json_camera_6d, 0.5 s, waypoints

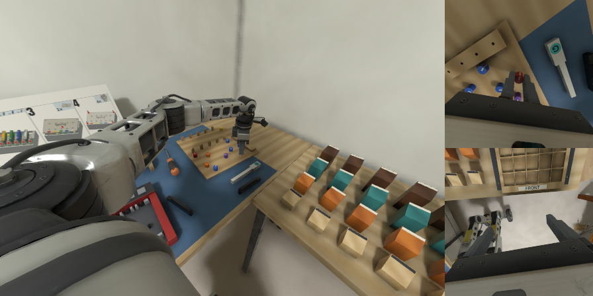R 475 263 6, 0 80 60, 77 39 -51, 110. L 87 10 675, 0 80 61, -10 60 -79, 18. Base. Head 40 37. Camera 461, 0 -80 -61
{"right": {"position": [0.475, 0.263, 0.006], "rotation": [0.644, -0.463, 0.609, 0.765, 0.389, -0.513], "gripper": 0.110}, "left": {"position": [0.087, 0.010, 0.675], "rotation": [0.995, 0.060, -0.080, -0.100, 0.603, -0.791], "gripper": 0.018}, "base": [0.000, 0.000, 0.000], "head": [0.699, 0.650]}

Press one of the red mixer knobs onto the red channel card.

{"right": {"position": [0.475, 0.263, 0.006], "rotation": [0.643, -0.463, 0.609, 0.765, 0.389, -0.512], "gripper": 0.110}, "left": {"position": [0.054, -0.052, 0.595], "rotation": [0.820, -0.346, 0.456, 0.572, 0.493, -0.656], "gripper": 0.000}, "base": [0.000, 0.000, 0.000], "head": [0.699, 0.650]}
